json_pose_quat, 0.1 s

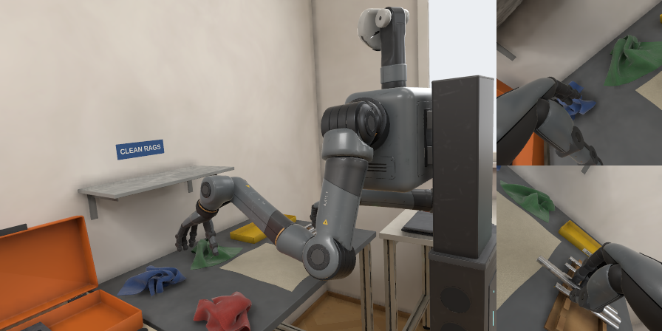R 396 -147 78, 20 1 -98, 98 7 20, 6, tips 17 35 123, 24 57 125, 6 57 124, -13 57 121. L 505 338 134, 1 0 -100, -100 -9 -1, 96, tips 17 13 122, 29 -106 123, 6 -107 125, -18 -107 121. Base. Camera -297 927 502, 69 -71 -13, -72 -69 -8
{"right": {"position": [0.396, -0.147, 0.078], "rotation": [0.067, 0.677, 0.729, 0.072], "gripper": 0.006, "thumb": [0.017, 0.035, 0.123], "index": [0.024, 0.057, 0.125], "middle": [0.006, 0.057, 0.124], "ring": [-0.013, 0.057, 0.121]}, "left": {"position": [0.505, 0.338, 0.134], "rotation": [0.001, -0.737, 0.676, -0.003], "gripper": 0.096, "thumb": [0.017, 0.013, 0.122], "index": [0.029, -0.106, 0.123], "middle": [0.006, -0.107, 0.125], "ring": [-0.018, -0.107, 0.121]}, "base": [0.000, 0.000, 0.000]}

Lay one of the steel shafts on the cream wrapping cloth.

{"right": {"position": [0.404, -0.102, 0.077], "rotation": [0.049, 0.679, 0.731, 0.055], "gripper": 0.000, "thumb": [0.020, 0.063, 0.111], "index": [0.023, 0.040, 0.118], "middle": [0.006, 0.050, 0.121], "ring": [-0.013, 0.052, 0.120]}}
